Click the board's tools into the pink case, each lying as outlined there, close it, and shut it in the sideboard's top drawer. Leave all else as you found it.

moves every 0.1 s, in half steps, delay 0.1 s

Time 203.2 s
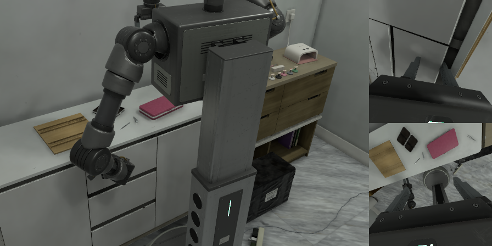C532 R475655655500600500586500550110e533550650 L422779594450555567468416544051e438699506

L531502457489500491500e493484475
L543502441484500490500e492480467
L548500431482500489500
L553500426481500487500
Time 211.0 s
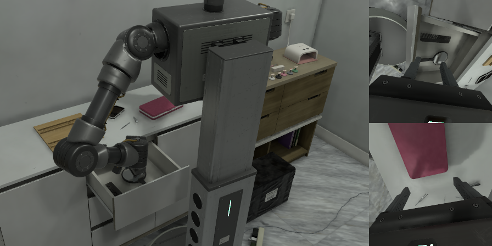C532 R510747711500600500429500570110e555640694 L464760561489591540442461572050e433682483

L548478596522510477500e462520560
L552474595522510475500e457518565
L557470592519512473500e453514573
L559468585517516472500e448510578
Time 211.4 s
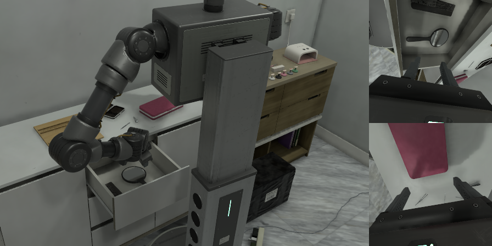C532 R509747711500600500429500570110e556640694 L474756580505584554441460570050e426687494

L560466574512520471500e445504581
L555468559507520473500e442498584
L549470544501522475500e441490589
L538474530496522478500e440482591
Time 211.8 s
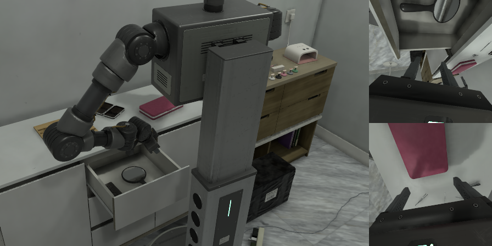C532 R509747711500600500429500570110e555640694 L485750594527577558443465574050e416689510

L526480517490524482500e440474591
L512486505486522488500e442466591
L496494493481520493500e443460588
L478500484477518499500e446452585
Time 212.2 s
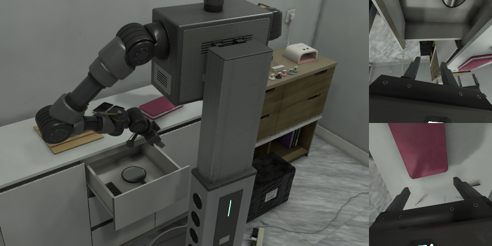C532 R509747711500600500429500570110e555640694 L490746597543577547451476584050e405685527

L458504479472516504500e449446580
L441506476470512511500e454442576
L425506474470508517500e457440571
L413504474471502521500e461436564
